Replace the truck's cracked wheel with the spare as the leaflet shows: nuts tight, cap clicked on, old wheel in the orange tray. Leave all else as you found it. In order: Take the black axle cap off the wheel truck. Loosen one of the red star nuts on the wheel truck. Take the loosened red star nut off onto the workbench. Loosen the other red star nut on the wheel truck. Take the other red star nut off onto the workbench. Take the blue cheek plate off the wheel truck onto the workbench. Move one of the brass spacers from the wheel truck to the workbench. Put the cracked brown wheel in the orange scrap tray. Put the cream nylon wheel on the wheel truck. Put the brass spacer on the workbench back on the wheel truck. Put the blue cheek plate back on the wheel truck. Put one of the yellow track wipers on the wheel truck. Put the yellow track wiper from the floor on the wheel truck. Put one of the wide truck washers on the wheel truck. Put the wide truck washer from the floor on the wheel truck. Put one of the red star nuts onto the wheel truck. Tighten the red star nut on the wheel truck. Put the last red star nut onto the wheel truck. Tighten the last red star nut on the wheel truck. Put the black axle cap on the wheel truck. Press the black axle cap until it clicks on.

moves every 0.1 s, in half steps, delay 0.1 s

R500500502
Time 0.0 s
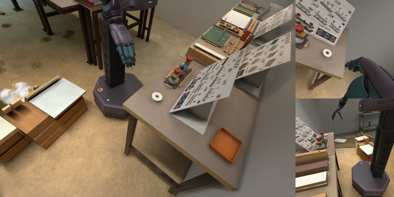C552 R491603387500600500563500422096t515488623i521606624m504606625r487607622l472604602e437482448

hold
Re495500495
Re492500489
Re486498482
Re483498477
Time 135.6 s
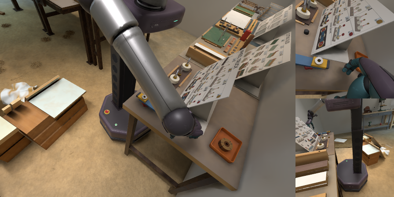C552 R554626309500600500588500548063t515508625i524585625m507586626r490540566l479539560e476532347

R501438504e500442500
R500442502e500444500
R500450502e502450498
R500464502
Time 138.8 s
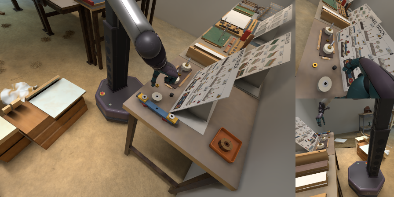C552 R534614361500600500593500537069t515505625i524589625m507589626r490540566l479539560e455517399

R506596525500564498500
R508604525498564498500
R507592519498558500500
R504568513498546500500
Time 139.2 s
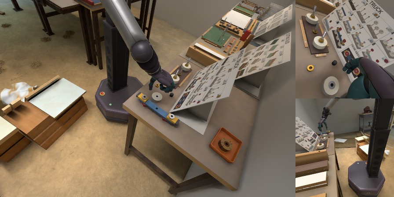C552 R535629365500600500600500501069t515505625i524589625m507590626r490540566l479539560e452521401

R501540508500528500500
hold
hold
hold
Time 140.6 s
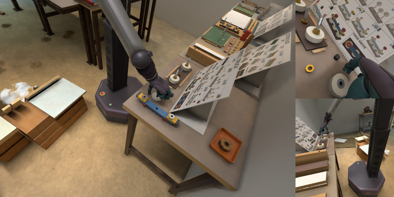C552 R536642366500600500599500485069t515505625i524589625m507590626r490540566l479539560e454528400

R500516502
R500508502
hold
hold
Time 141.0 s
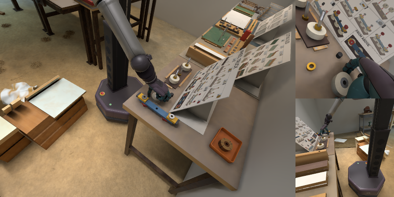C552 R536646366500600500599500485069t515505625i524589625m507590626r490540566l479539560e455532400

hold
Rt500511500i500488500m500488500
hold
Rt500511500i500489500m500488500
Rt500501500i500501500m500500499
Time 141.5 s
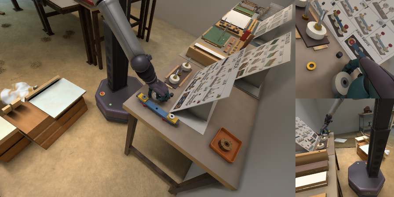C552 R536646366500600500599500485053t515512625i524580625m507581626r490540566l479539560e455532400

Rt500509499i500498500m499498499r500500498l500500498
Rt501518497i499493499m499494498r500500497
R500496502t501520497i499491499m500491498r500500497l501500497
R500492502t501521496i499486498m500487497r500500497
R500484502r500500497l501501498
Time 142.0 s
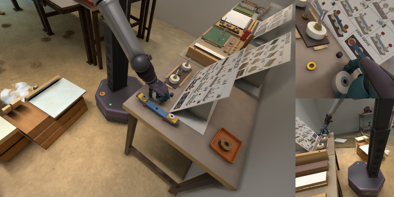C552 R536646366500600500599500485049t515516624i524580626m506579625r490540563l479539557e455532400

R500476502t501521496r500500497l500500498
R503460507r500500497l500500498
R510440516500502500500
R522422531t502522496r500501497l500501498
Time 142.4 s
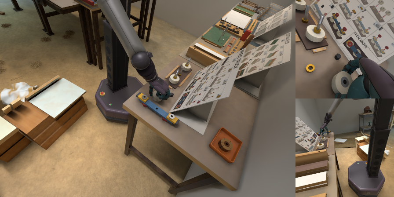C552 R536641366500600500599500485049t515515624i524579625m506578625r490540559l479540555e455529400

R537414552
R552416572
R564424588502502500500r500501499l500501498
R570436599
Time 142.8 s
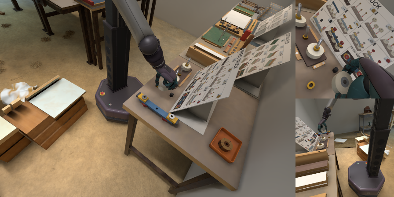C552 R543627374500600499599499484048t515515624i524579625m506578625r490541557l478541553e458513398

R576446604500502500500
R577458608500502500500r499501499
R579468611
R579480611
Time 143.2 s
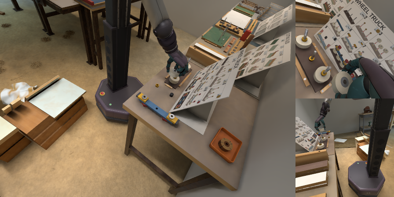C552 R556619392500600500598500482048t515515624i524579625m506578625r490542556l478542551e475496395

R581492611500502500500
R574510602
R564526588
R545538565500502500500
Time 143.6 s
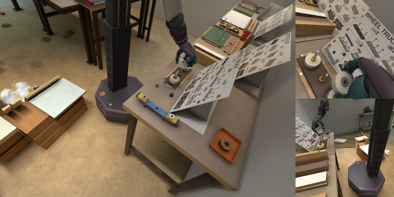C552 R570618409500600500598500481048t515515624i524579625m506578625r489542556l478542551e500489396

R528542544
R513536522
hold
hold
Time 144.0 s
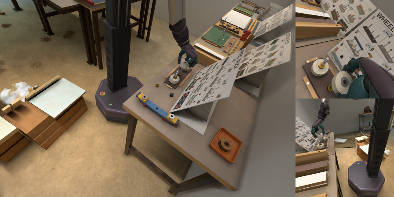C552 R575625417500600500598500480048t515515624i524579625m506578625r489542556l478542551e513495396

R498500502
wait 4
R498498500
hold
hold
R496502499
R494508499
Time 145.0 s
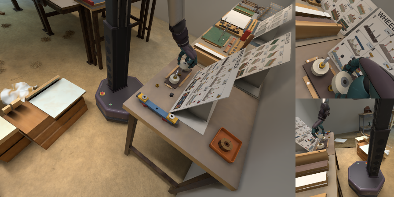C552 R575626417500600500598500481048t515515624i524579625m506578625r489542556l478542551e513496396

R494510499
R496510499
R498510500
R500510500
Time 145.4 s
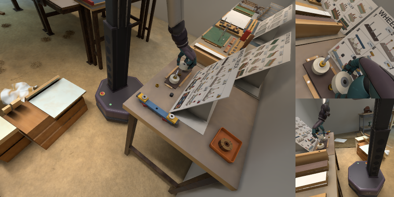C552 R575627416500600500598500481048t515515624i524579625m506578625r489542556l478542551e512498396

R500510500
R498508502
R498506502i498487498m500490498r500501500
hold
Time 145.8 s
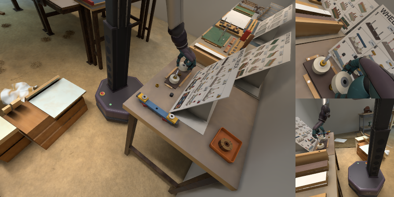C552 R575629416500600500598500481048t516515624i524579625m506578625r489542556l478542551e513500395

hold
hold
R498516500
R498532500
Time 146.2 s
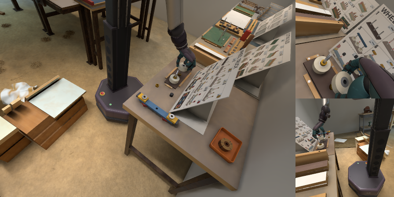C552 R575630416500600500598500481049t516515624i523579625m506578625r490543556l478542551e513500395

R498548500
R498552500
R498544502
R498532502
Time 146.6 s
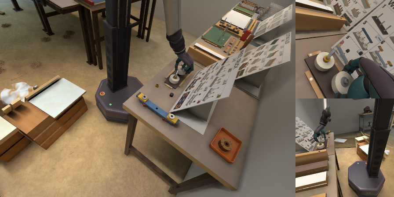C552 R575638416500600500598500481049t516515624i523579625m506578625r490543556l478542551e513507394

R498518500
hold
hold
hold
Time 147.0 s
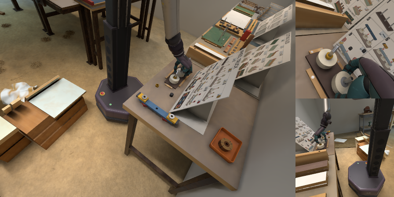C552 R575641416500600500598500481049t516515624i523579625m506578625r490543556l478542551e514512394

Rt500517498i499490499m500492499
R498496500t500506500i500497500m500497500
Rt500499500i500501500m500501500
Rt500497500i500503500m500503500
R498490502t500495500i500505500m500505500
R498484502t499491500i500509500m500509500r500498503l501498502
R500474502t499494500i500506500m500507500r500497504l501497503
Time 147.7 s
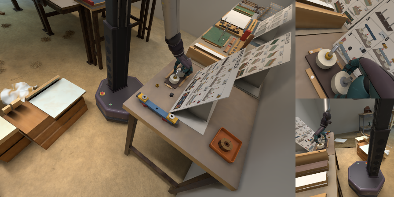C552 R575641416500600500598500481056t516511625i524582626m506581626r490543556l478542551e514511394

R500466502r500498506l500498505
R500454502e499456506
R498444502l501500502e495446507
R498434502r500500502l501500502e494436511
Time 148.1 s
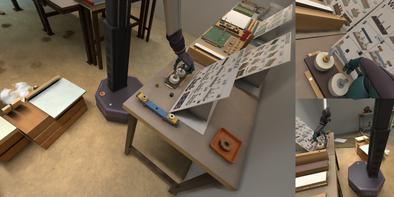C552 R575635416500600500598500481068t515505625i524588626m506588626r490540562l478539556e514506394

R498432502r500500502e492434513
R498450502r500500502l500500502e494452511
Rr500500502l500500502e497474506
hold
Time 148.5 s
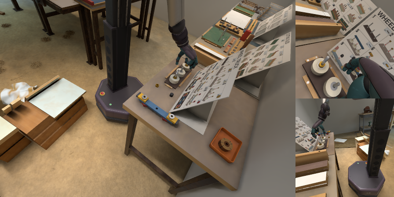C552 R575625416500600500598500480068t515505625i524588626m506588626r490540564l479539558e512495396

hold
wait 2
Rm500499499
Rt500496500i498505500m499486495
Rt500490500i495511500m498465480
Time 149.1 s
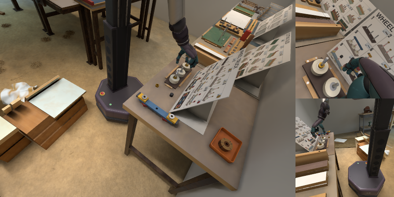C552 R575624416500600500598500481068t515505625i524588626m506588626r490540566l478539559e512494396

Rt500485499i493515499m499461463
Rt500487498i494511498m501473460
hold
hold
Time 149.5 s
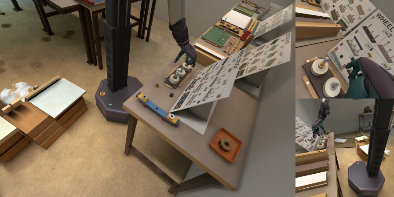C552 R575624416500600500598500481069t515491624i517604624m505546589r490540566l478539559e512494396

Rm501499494
Rm501500495
R494492497500502500500t500516501i499489501
R483478489500506500500t500517500
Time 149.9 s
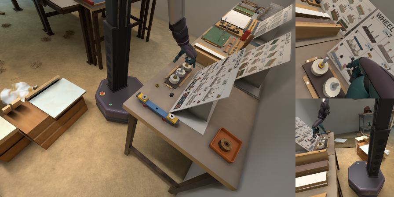C552 R575624416500600500598500481071t515488623i515605624m506543575r490540566l478539559e512494396

R465466475500508500500t500514497i500487499
R442460457500510500500t500510491i500487489
R420468440500510500500t501511484i501486483
R403478427500510500500t501510486i501489485e374484494
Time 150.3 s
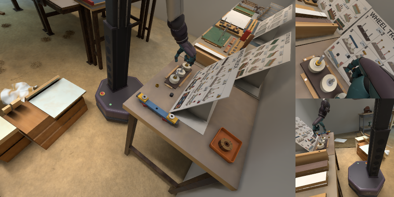C552 R570620413500600500597500477043t515507620i515587622m507543574r490540566l478539559e507490397

R396496422500510500500t501511491i502490493e361506494
R394516420500510500500t500501499i500500501e363528496
R401540427500510500500t501506498i501495498m500500498r500500499l501501499e373552498
R412566435500510500500t500503499i500496499m499500500r500500501l501500500e389576496
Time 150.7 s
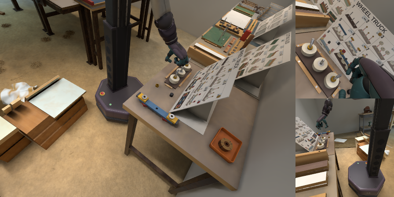C552 R553618400500600500596500471024t516519607i517574608m507543574r490540566l478539559e485489396

R431584449500510500500r500500501e414596496
R449596462500508500500t500501500m500500501
R469592479500506500500t500499500
R483576489498504500500t500503499i501495498m500500499r500500498l500500499
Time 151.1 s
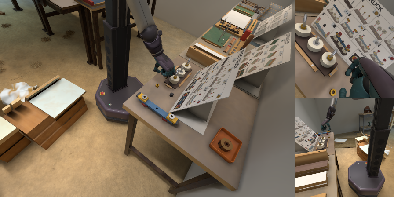C552 R540631390500600501594500466019t516523606i517570607m506543574r490540566l479539560e468504395

R492550499t500501500i500500501m500500501r500500499l500501500
R498526502t500504499i500497499m500500499l500500499
Rt500500501i499502501m500500501r500500501l500500501
Ri500502500
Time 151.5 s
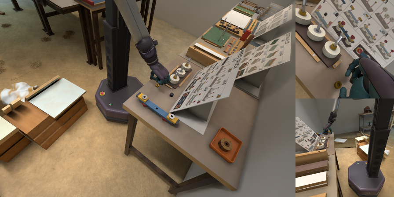C552 R538641389501600500593499464016t516525606i517568607m506543574r490540565l479539559e465514395

hold
hold
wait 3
R502498502
hold
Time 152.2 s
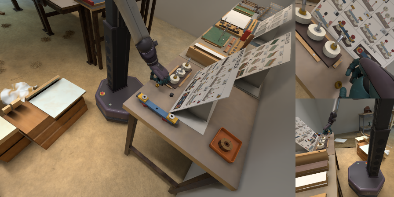C552 R538642389501600500593499464017t516524606i517570607m506543574r490540566l479539560e466515395

hold
hold
R498516502
R496532499
R496544499
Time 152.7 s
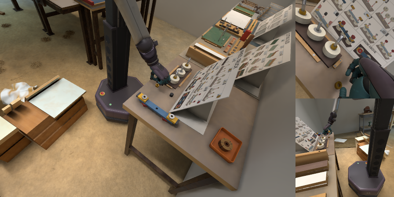C552 R538642389501600500593499464017t516524606i517570607m506543574r490540566l479539560e466515395

R498542500
R498532500
R500522502
R500512502
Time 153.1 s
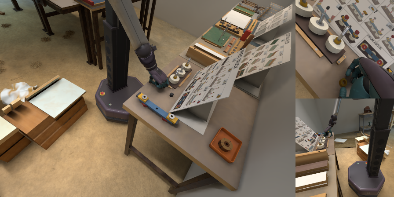C552 R538649388501600500593499464017t516524606i517570607m506543574r490540566l479539560e465522395

hold
hold
Rt501505500i500496501
hold
Ri500496500
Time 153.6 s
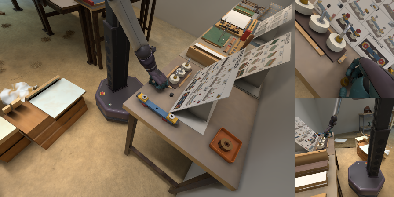C552 R538651388501600500593499464016t517525606i517569607m506543574r490540566l479539560e465524395

Ri500495500
hold
Rt500501500i500496500
Rt500502500i500496500
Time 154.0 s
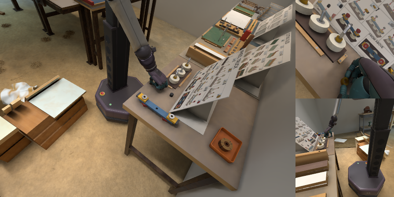C552 R538651388501600500593499464009t517529606i518563607m506543574r490540566l479539560e465524395

Rt500503500i500496500
Rt500499500i500500501
Rt500501499i500498499m500500498r500500499l500500499
Rt501503499m500500497r500500497l501500497
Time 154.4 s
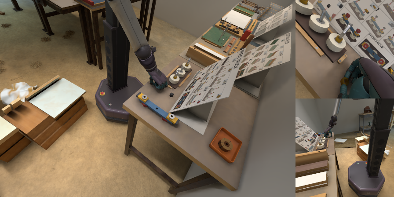C552 R538651388501600500593499464007t517530606i518561607m506543574r490540566l479539560e465524395

R498496502t501504499i501497499m500500497
R498490502m500500497r500500497l501500497
R498482502t500503499i501496499m500500497r500500497l500500497
R500470502m500500497
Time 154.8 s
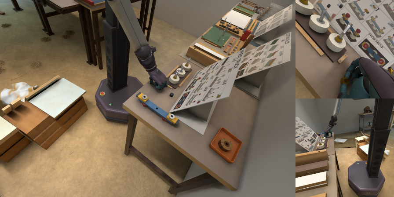C552 R538650388501600500593499464006t518531606i518561607m506543571r490540563l479539557e465524395

R503446505i500495498m500500497r500500497l500501498
R510420512
R529396524t500503499m500500497r500501498l500501498
R551388542
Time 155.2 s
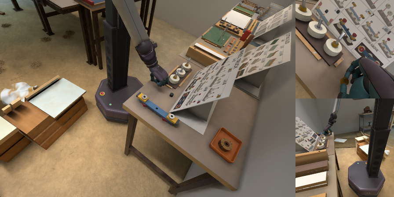C552 R538643389501600500593499464006t518532606i518561608m506543567r490540560l479540554e466515395

R576400560
R594422574m500501499r500501499l500501499
R607454586e649446504
R612478591e654476508
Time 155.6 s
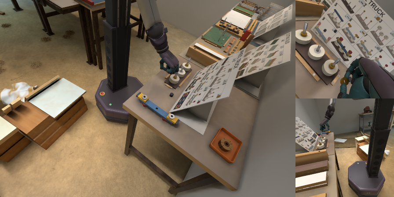C552 R550626397501600500593499464006t518532606i518561608m506544565r490541558l478541552e482496394

R608506589e650508510
R600526579e636528512
R574540559e602546509
R547544539e568550506
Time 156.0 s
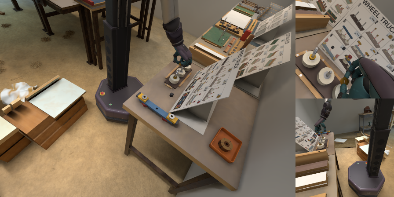C552 R569625411500600500593499464006t518532606i518561608m506544564r490542558l478541552e508495395

R521530519e530536500
R505516509500500500500
R500504502
hold
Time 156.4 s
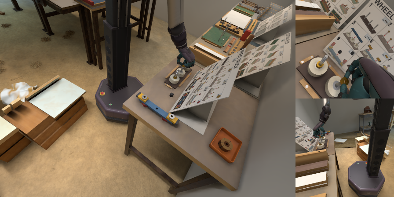C552 R575631416500600500593500464006t518532606i518561608m506544564r490542558l478541552e516501396

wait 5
R496498499
hold
hold
hold
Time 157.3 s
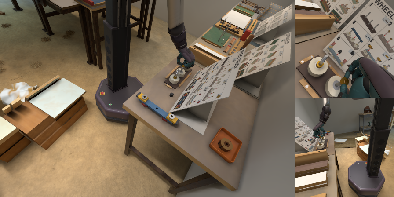C552 R575631416500600500593500464006t518532606i518561608m506544564r490542558l478541552e516502396

hold
R498502500
R498506500
R498510502
R500510502
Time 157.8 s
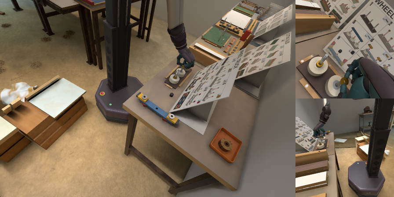C552 R575631416500600500593500464006t518532606i518561608m506544564r490542558l478541552e516502396

R500510502
R498510502
R498510502
R498510502
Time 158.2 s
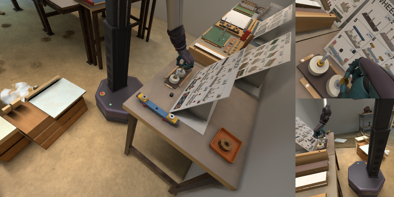C552 R575633416500600500593500464006t518532606i518561608m506544564r490542558l478541552e516504395

hold
hold
hold
Rt499503499i501495498r500501499
hold
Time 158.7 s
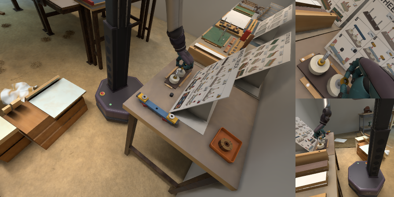C552 R575635416500600500593500464006t518532606i518561608m506544564r490542558l478541552e516505395

hold
R498514500
R498528500
R498534500
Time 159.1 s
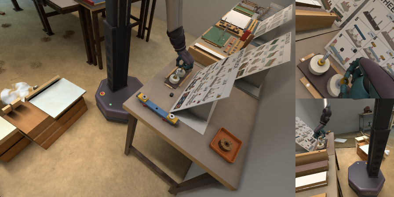C552 R575635416500600500593500464006t517532607i518561608m506544564r490543557l478541552e516506395

R500528502
R500518502
hold
hold
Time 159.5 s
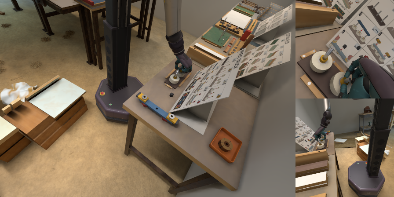C552 R575640416500600500593500464006t517532607i518561608m506544564r490543557l478541552e517511395

hold
R498498502t500502499i501496498
Rt500501500i500499500
R498496500t500499500i500501500
R498494500t500497500i500503500
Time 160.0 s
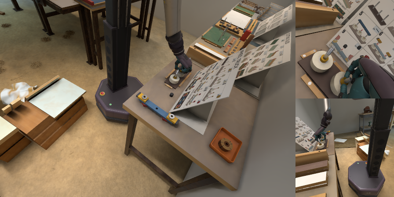C552 R575641416500600500593500464006t517531607i518561608m506544564r490543557l478541552e517511395

R498490500t500495500i500505500
R498482502t500493501i499507500m500499504r500500503l500500502
R498470502t500497500i499505500m500500506r500500504l500500503
R498458502i499502499m500500506r500499503l500499504
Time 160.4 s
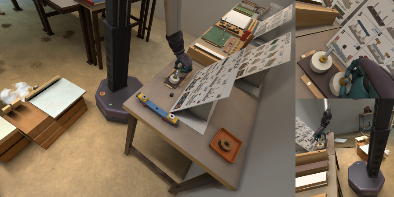C552 R575639416500600500593500464014t517526607i518567608m506544565r490542558l478541552e517510395

R500446500t500501499m500500506r500497504l501498505
R498440502r500498504l501498503e495442509
R498454502r500499504l501499503e493456507
R498474502e495476503
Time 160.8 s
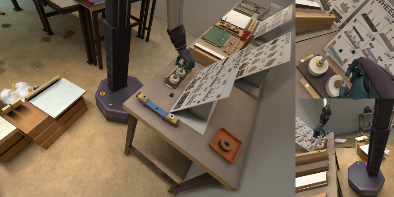C552 R575631416500600500593500464016t517525607i517569607m506543573r490540563l479539558e517502396

Rr500500502e500494502
hold
hold
hold
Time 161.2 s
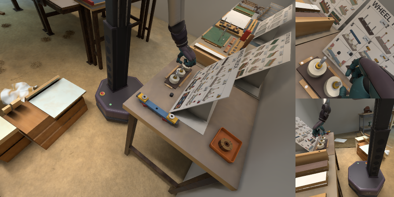C552 R575628416500600500593500464016t517525606i517569607m506543574r490540566l479539559e516499396

Rt500499501i500501502m500500501
Rt501494509i499508511m499501512r500499505l500500501
Rt500481517i501522518m498512533r499501524l501498514
Rt499470515i502528513m498541546r496526549l499509538
Rt500471507i504523505m499554537r496557548l493541546
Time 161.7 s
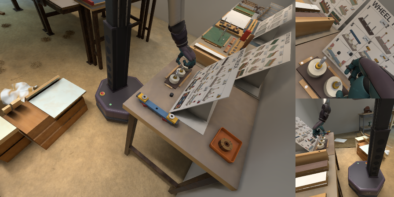C552 R575628416500600500593500464040t518513621i517586624m505549599r490538583l480537569e516499396

Rt498482500i504511500m500544516r498558528l492564526
Rt498492498i503506499m500526502r501535507l492553504
Rt498497499m500512499r501516498l499524495
Ri500503499r500509498l501506497
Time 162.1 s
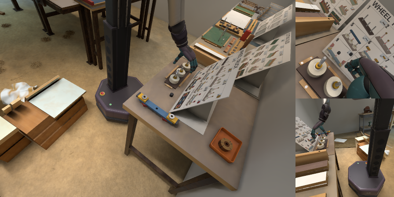C552 R575628416500600500593500464096t516489623i521604625m504603626r487599624l471599605e516499396

Rl501504498
R498496500502502498500t500512501i500490501m500492500r500494500l501496502
R496490497511510494500t500517501i500484501m500488500r500488500l500489505
R491482491518520486500t500515501i500486501m500488500r500489500l500490504
